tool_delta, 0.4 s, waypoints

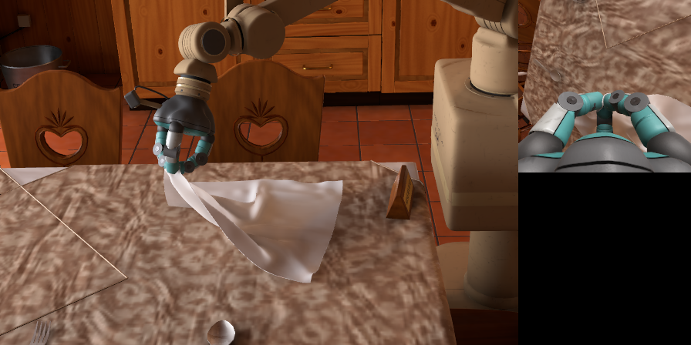R -179 677 1303, -27 82 -50, 12 55 83, 0, tips 0 -12 114, 8 5 112, -9 5 112. Camera 1603, -2 47 88, 100 5 0

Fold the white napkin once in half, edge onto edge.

R513542482508487497499t500512490i487492485m512493487
